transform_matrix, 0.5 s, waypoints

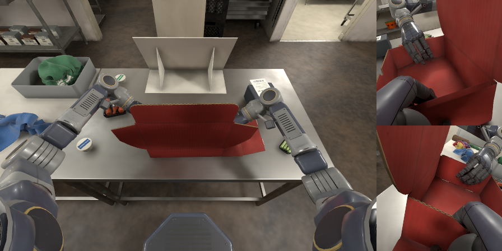R 433 -133 21, -30 21 -93, 6 98 20, 0, tips 16 44 122, 21 57 127, 4 56 126, -12 87 122, -28 94 107. L 454 149 44, -45 -16 -88, -5 99 -15, 3, tips 20 -41 121, 21 -58 124, 4 -59 123, -13 -59 121, -27 -61 109. Base. Head 0 55. Camera 98 1 605, 58 0 -82, 0 -100 0
right matrix: -0.954 0.055 -0.296 0.433 -0.009 0.977 0.212 -0.133 0.301 0.205 -0.931 0.021; gripper: 0.000; thumb: 0.016 0.044 0.122; index: 0.021 0.057 0.127; middle: 0.004 0.056 0.126; ring: -0.012 0.087 0.122; little: -0.028 0.094 0.107
left matrix: -0.890 -0.048 -0.454 0.454 0.026 0.987 -0.156 0.149 0.456 -0.151 -0.877 0.044; gripper: 0.003; thumb: 0.020 -0.041 0.121; index: 0.021 -0.058 0.124; middle: 0.004 -0.059 0.123; ring: -0.013 -0.059 0.121; little: -0.027 -0.061 0.109
base: 0.000 0.000 0.000
head: 0.001 0.961

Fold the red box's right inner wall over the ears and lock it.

right matrix: -0.946 0.057 -0.319 0.431 -0.009 0.979 0.202 -0.133 0.324 0.194 -0.926 0.011; thumb: 0.017 0.057 0.116; index: 0.020 0.048 0.124; middle: 0.004 0.046 0.123; ring: -0.012 0.088 0.122; little: -0.028 0.095 0.107
left matrix: -0.865 -0.091 -0.494 0.451 -0.006 0.985 -0.171 0.147 0.502 -0.145 -0.853 0.022; gripper: 0.000; thumb: 0.017 -0.046 0.120; index: 0.021 -0.056 0.123; middle: 0.004 -0.061 0.124; ring: -0.013 -0.058 0.121
